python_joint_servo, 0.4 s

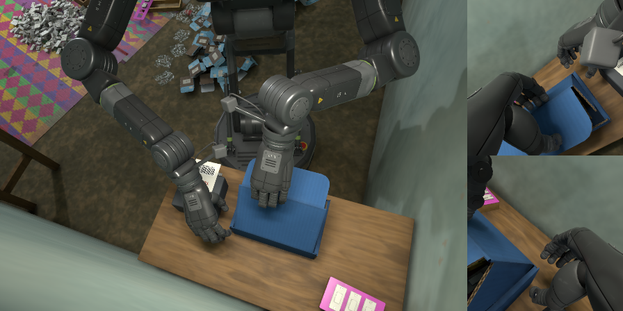R joints 62 30 -79 80 44 -40 60, 592 -66 104, 4 35 -94, 99 11 8, 45, tips 15 16 124, 20 77 125, 4 77 125, -12 77 122, -27 79 109. L joints 57 16 -52 91 38 -91 35, 526 39 203, -12 4 -99, -94 30 13, 53, tips 15 -13 124, 21 -81 125, 4 -81 125, -13 -82 121, -28 -83 109. Torso joints 379. Base. Camera 763 60 865, -41 -13 -90, -4 99 -13
right.servo_j([1.081, 0.529, -1.385, 1.392, 0.774, -0.698, 1.055])
right.gripper.move(0.045)
right.move_thumb(0.015, 0.016, 0.124)
right.move_index(0.020, 0.077, 0.125)
right.move_middle(0.004, 0.077, 0.125)
right.move_ring(-0.012, 0.077, 0.122)
right.move_little(-0.027, 0.079, 0.109)
left.servo_j([0.996, 0.288, -0.900, 1.596, 0.657, -1.580, 0.602])
left.gripper.move(0.053)
left.move_thumb(0.015, -0.013, 0.124)
left.move_index(0.021, -0.081, 0.125)
left.move_middle(0.004, -0.081, 0.125)
left.move_ring(-0.013, -0.082, 0.121)
left.move_little(-0.028, -0.083, 0.109)
torso.move(0.379)
base.move(0.000, 0.000, 0.000)

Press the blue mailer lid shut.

right.servo_j([1.081, 0.474, -1.438, 1.275, 0.900, -0.630, 0.860])
right.gripper.move(0.046)
right.move_ring(-0.012, 0.077, 0.121)
left.servo_j([0.951, 0.325, -0.900, 1.674, 0.602, -1.530, 0.636])
left.gripper.move(0.054)
left.move_thumb(0.016, -0.012, 0.124)
left.move_index(0.020, -0.081, 0.125)
left.move_little(-0.028, -0.084, 0.109)
